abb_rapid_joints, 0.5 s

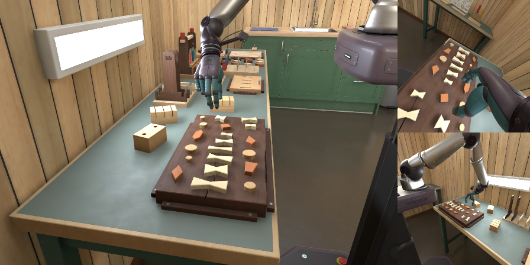R joints 49 65 35 91 1 52 -109, 462 -72 137, -15 3 -99, 8 100 2, 72, tips 15 3 125, 23 90 126, 7 91 125, -10 41 66, -22 39 59. Torso joints 889. Base. Camera 354 763 429, 18 -88 -43, -98 -19 -1
MoveAbsJ [48.7,65.4,35.2,90.8,0.5,51.7,-108.7], vmax, fine, tool0;
g_MoveTo 72.2;
Set_thumb [14.6,3.3,124.7];
Set_index [23.5,90.4,125.7];
Set_middle [6.6,90.6,125.1];
Set_ring [-10.1,40.6,65.7];
Set_little [-21.8,39.4,59.4];
Set_torso [889.1];
Set_base [0.0,0.0,0.0];

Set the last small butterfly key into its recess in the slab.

MoveAbsJ [53.2,59.2,38.6,79.7,1.4,65.0,-111.2], vmax, fine, tool0;
g_MoveTo 72.4;
Set_thumb [14.6,3.2,124.7];
Set_index [23.4,90.6,125.7];
Set_middle [6.6,90.7,125.1];
Set_little [-21.7,39.5,59.2];
Set_base [0.0,0.1,0.0];
